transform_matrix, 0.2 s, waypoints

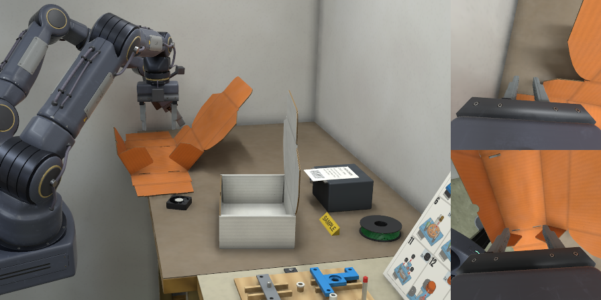R 489 127 973, -1 0 -100, 91 -40 -1, 70. L 666 370 904, 52 1 -86, -23 -96 -14, 30. Base. Camera -162 -1395 1459, 47 82 -32, 87 -49 0
right matrix: 0.404 0.915 -0.009 0.489 0.915 -0.404 -0.005 0.127 -0.008 -0.006 -1.000 0.973; gripper: 0.070
left matrix: 0.826 -0.229 0.515 0.666 -0.271 -0.963 0.006 0.370 0.494 -0.145 -0.857 0.904; gripper: 0.030
base: 0.000 0.000 0.000

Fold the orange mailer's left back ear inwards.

right matrix: 0.314 0.949 0.002 0.499 0.949 -0.314 -0.003 0.140 -0.002 0.003 -1.000 0.915
left matrix: 0.826 -0.227 0.517 0.700 -0.269 -0.963 0.008 0.343 0.496 -0.145 -0.856 0.901
